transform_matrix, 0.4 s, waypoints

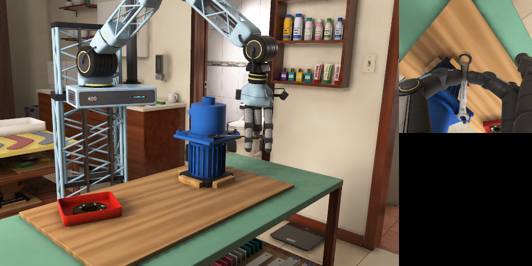R 777 302 989, -9 3 -100, 88 -46 -10, 4, tips 0 -16 158, 30 95 177, 0 11 160, -30 94 176. Base. Camera 1688 -441 1240, -84 50 -21, 51 86 2
matrix: 0.457 0.885 -0.093 0.777 0.889 -0.456 0.028 0.302 -0.017 -0.095 -0.995 0.989; gripper: 0.004; thumb: 0.000 -0.016 0.158; index: 0.030 0.095 0.177; middle: 0.000 0.011 0.160; ring: -0.030 0.094 0.176
base: 0.000 0.000 0.000

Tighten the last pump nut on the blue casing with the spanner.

matrix: 0.480 0.873 -0.084 0.780 0.877 -0.479 0.034 0.301 -0.010 -0.090 -0.996 0.989; gripper: 0.000; thumb: 0.000 -0.010 0.154; index: 0.030 0.095 0.176; middle: 0.000 0.003 0.155; ring: -0.030 0.096 0.176
base: 0.000 0.000 -0.001
